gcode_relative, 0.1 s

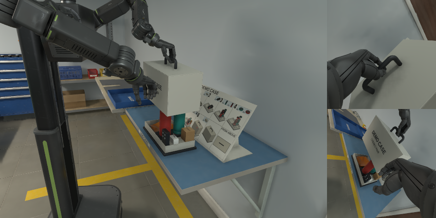R 381 -332 1121, 11 17 -98, 53 83 20, 33, tips 13 17 105, 18 62 106, 3 62 105, -11 62 102, -23 63 92. L 522 -66 1225, 30 1 -95, -95 -7 -30, 0, tips 13 -39 102, 18 -45 104, 3 -35 102, -10 -35 101, -23 -41 91. Base. Camera 374 -1051 1357, 11 93 -36, 99 -11 3

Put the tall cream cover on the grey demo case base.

T2 G91 G1 X-0.9 Y-1.4 Z-4.7 A-0.5 B0.2 C-0.3 S0.0
